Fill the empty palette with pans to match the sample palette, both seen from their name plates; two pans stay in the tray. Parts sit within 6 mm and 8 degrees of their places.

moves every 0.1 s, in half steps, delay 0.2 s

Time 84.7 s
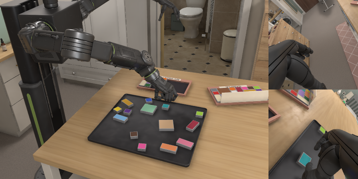C530 R520648483500600500593500464019t514517590i514562591m505536562r492533555l482533550e446570448 L538598612500600500400500503080t513510603i518411604m503410605r489410602l476412586e459564664

R499520496
R499540496
R499548496
R499542498
R497530499
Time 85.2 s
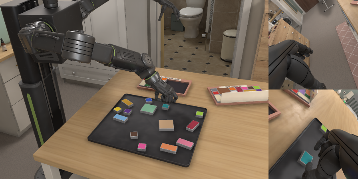C530 R520653483499600500593500464019t514517590i514562591m505536562r492533555l482533550e447573448 L537598612500600500400500503080t513510603i518411604m503410605r489410602l476412586e459564664

R497518499
hold
hold
hold
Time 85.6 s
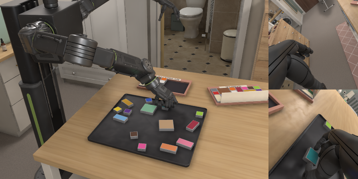C530 R520657483500600500593500464019t514517590i514562591m505536562r492533555l482533550e447575449 L537598612500600500400500503080t513510603i518411604m503410605r489410602l476412586e459564664

Rt500503500i500498500
Rt500505500i500495500
hold
Ri500495500
Rt500499500i500499500
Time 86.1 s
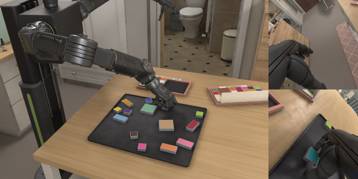C530 R520657483500600500593500464014t514521590i514558591m505536562r492533555l482533550e447575449 L537598612500600500400500503080t513510603i518411604m503410605r489410602l476412586e459564664

Rt500501499i501497499m500500499r500501499l501500499
Rt500505498i501495497m500500497r500500497l501500498
hold
R497498499t501507498i501493498m500500497l501500498
R497488499m500500497r500500498l500500498e501488502
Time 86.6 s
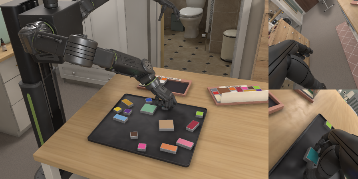C530 R520657483500600500593500464013t514521590i514557591m505536560r492533553l482533548e447575449 L538598612500600500400500503080t513510603i518411604m503410605r489410602l476412586e459564664

R498474501r500500498e498480501
R499458509m500500497r500500498l500500498e499472503
R497446524r500500498e503464510
R496444554502502499500
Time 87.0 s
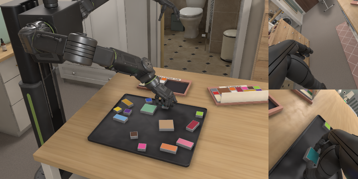C530 R520654483500600500593500464013t514521590i514557592m505536557r492533551l482533546e447573449 L537598612500600500400500503080t513510603i518411604m503410605r489410602l476412586e459564664

R494448583m500500498r500501498l500501498
R494464611500504500500
R493480628
R492490636500504500500m500501499r500501499l500501499
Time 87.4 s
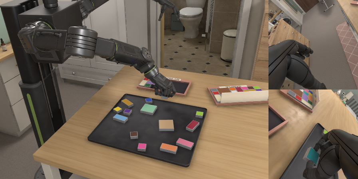C530 R520646494500600500593500463013t514521590i514557592m505537554r492534549l482534544e450568453 L537598612500600501400500503080t513510603i518411604m503410605r489410602l476412586e459564664

R491496639
R491504635
R492512622502502499500
R492524595r499501499
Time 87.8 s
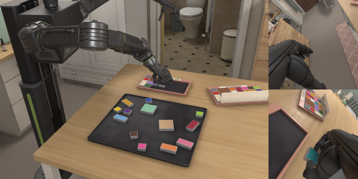C530 R519645515500600500592500461013t514521590i514557592m505537553r492535548l482535543e459569467 L538598612500600501400500503080t513510603i518411604m503410605r489410602l476412586e459564664

R493534567502502499500
R495528537
hold
hold
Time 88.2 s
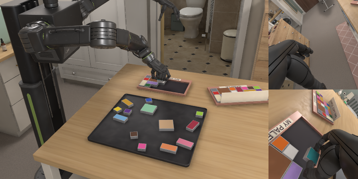C530 R519649528500600500592500460013t514521590i514557592m505537553r491535547l482535543e464573477 L538598612500600501400500503080t513510603i518411604m503410605r489410602l476412586e459564664

hold
hold
R499510498
R501520496
R501524496498500501500
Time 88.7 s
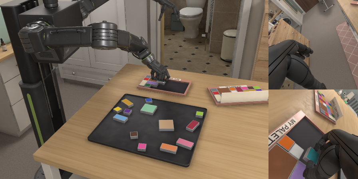C530 R519650529500600501592500460013t514521590i514557592m505537553r491536547l482535543e464574477 L537598612500600500400500503080t513510603i518411604m503410605r489410602l476412586e459564664

R499522496
R496514501
R494508506
R494504506
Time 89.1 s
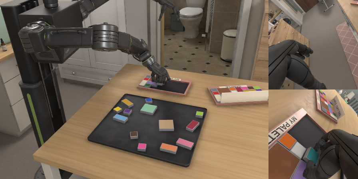C530 R519654529500600500592500460013t514521590i514557592m505537553r491536547l482535543e464576478 L538598612500600500400500503080t513510603i518411604m503410605r489410602l476412586e459564664

Rt500505499i501495498
Rt500501500i500498499
Rt500499500i500500499
R496500501t500498500i500501500
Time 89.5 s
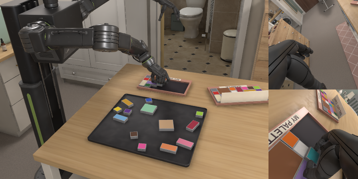C530 R519654530500600500592500460013t514522590i514558592m505537553r491536547l482535543e465576479 L538598612500600501400500503080t513510603i518411604m503410605r489410602l476412586e459564664

Rt500497500i500501500
Rt500497500i500501500
hold
R497500499t500498500
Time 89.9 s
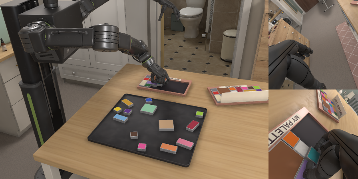C530 R518654530500600500592500460017t514519590i514560592m505537553r491536547l482535543e465576479 L538598612500600500400500503080t513510603i518411604m503410605r489410602l476412586e459564664

hold
hold
Rt500498501i500502500
R499498496
Rt500498501
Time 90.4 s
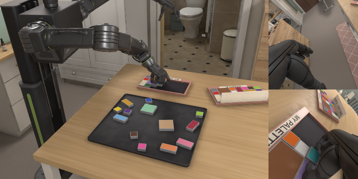C530 R518655530500600500592500460019t514517590i514561592m505537553r491536547l482535543e465576479 L537598612500600500400500503080t513510603i518411604m503410605r489410602l476412586e459564664

hold
R499500498
hold
hold
R497490499t500499500
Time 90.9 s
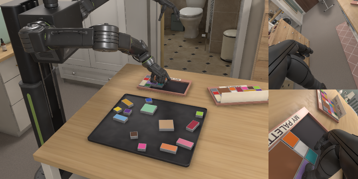C530 R519654530500600500592500460022t514516591i514563592m505537553r491536547l482535543e465576479 L537598612500600500400500503080t513510603i518411604m503410605r489410602l476412586e459564664

R499480496i500499500
R502462487501502497500t500501500i500499500m500500501r500500501l500500501
R506450471499504498500i499500500m500499505r501498503
R515450441500508500500m500499506r500499505l501498504
R523458411500510500500i500499500m500500508r500499507l501498507
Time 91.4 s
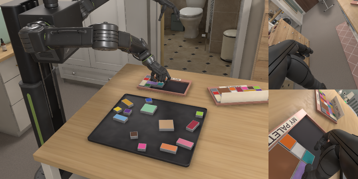C530 R519650528500600500591500459021t514516591i514562592m505537555r491535548l481535543e464573477 L538598612500600500400500503080t513510603i518411604m503410605r489410602l476412586e459564664

R532474386500512500500t500501500i500499500m500500505r500500504l500499504
R535486370500512500500e470488438
R539494362500512500500r500500501l500500501e469494440
R539498360500512500500e471498446
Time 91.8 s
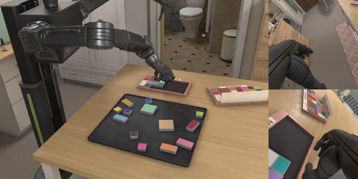C530 R524645513500600500589500454020t514517591i514561592m505536562r492534554l482533548e460570468 L537598612500600500400500503080t513510603i518411604m503410605r489410602l476412586e459564664

R538500359500512500500
R540498358499512498500r500500501
R540500358499512498500
R538500359499514498500
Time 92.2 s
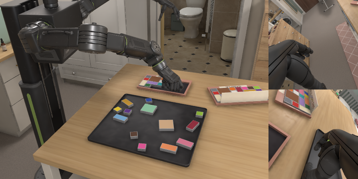C530 R530645491500600500586500448019t514517591i514561592m505536562r492534555l482533550e455570459 L537598612500600500400500503080t513510603i518411604m503410605r489410602l476412586e459564664

R538500359500514500500
R538498359500514500500
R538498365499512498500
R534502374499512498500
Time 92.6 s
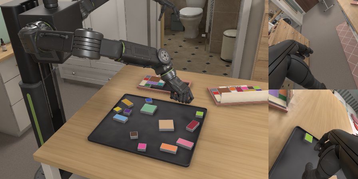C530 R537645469499600501582501442019t514517591i514561592m505536562r492534556l482533550e452573455 L537598612500600500400500503080t513510603i518411604m503410605r489410602l476412586e459564664

R528512399497512499500
R519524427
R510522457497506499500
hold
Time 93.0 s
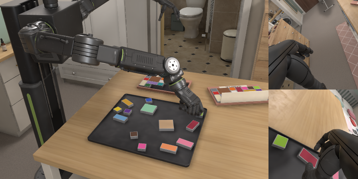C530 R542646452500600500578501437019t514517591i514561592m505536562r492534556l482533550e452578454 L537598612500600501400500503080t513510603i518411604m503410605r489410602l476412586e459564664

R500506492499502498500
hold
hold
hold
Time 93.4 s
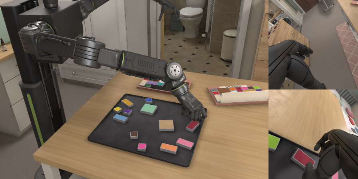C530 R543648449500600500577500436019t514517591i514561592m505536562r492534556l482533550e453580455 L537598612500600500400500503080t513510603i518411604m503410605r489410602l476412586e459564664

R499520498
R499540496
R499548496
R499542498
R497530499
